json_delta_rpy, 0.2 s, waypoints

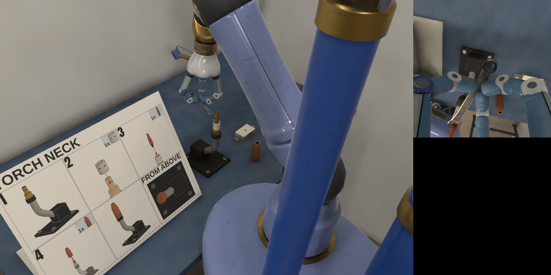R 498 5 1022, -4 10 -99, 2 -100 -10, 6, tips 0 -17 133, 7 4 132, -7 4 132. Base. Camera -265 391 1619, 67 -36 -65, -46 -89 2

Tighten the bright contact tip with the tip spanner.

{"arm": {"position": {"x": -0.3, "y": -10.5, "z": 0.5}, "rotation": {"roll": -3.1, "pitch": -0.1, "yaw": -5.8}, "grip": 0.00, "thumb": {"thumb_x": 0.0, "thumb_y": 3.6, "thumb_z": -2.0}, "index": {"index_x": -4.1, "index_y": -2.4, "index_z": -3.0}, "middle": {"middle_x": 3.8, "middle_y": -2.8, "middle_z": -3.1}}}
